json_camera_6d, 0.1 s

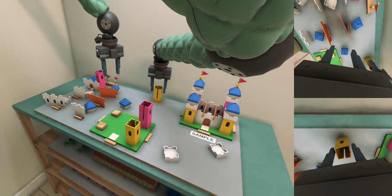R 59 -44 794, -5 86 50, 97 16 -17, 53. L -167 -121 714, -5 86 50, 81 -26 52, 53. Base. Camera 441, 5 -86 -51
{"right": {"position": [0.059, -0.044, 0.794], "rotation": [0.227, -0.480, 0.847, 0.972, 0.159, -0.171], "gripper": 0.053}, "left": {"position": [-0.167, -0.121, 0.714], "rotation": [-0.583, -0.434, 0.687, 0.811, -0.258, 0.525], "gripper": 0.053}, "base": [0.000, 0.000, 0.000]}

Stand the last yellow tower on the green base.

{"right": {"position": [0.059, -0.041, 0.796], "rotation": [0.228, -0.481, 0.847, 0.972, 0.157, -0.172], "gripper": 0.053}, "left": {"position": [-0.167, -0.121, 0.714], "rotation": [-0.582, -0.434, 0.687, 0.811, -0.259, 0.524], "gripper": 0.053}, "base": [0.000, 0.000, 0.000]}
